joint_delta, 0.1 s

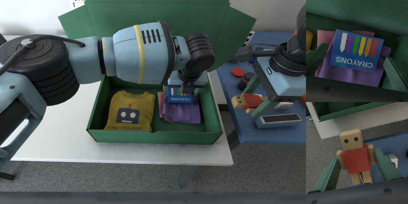R joints 139 58 -104 122 100 -86 -27, 432 -262 939, 0 1 -100, 100 -3 0, 60. L joints 116 -5 -96 72 74 -80 78, 548 -101 841, 26 -1 -97, -2 -100 0, 101. Torso joints 369. Base. Head 0 54. Camera 200 0 1261, 58 0 -81, 0 -100 0

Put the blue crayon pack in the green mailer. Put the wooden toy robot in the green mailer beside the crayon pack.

R501500501500501499500496 L534517510539527483515496 B500500500
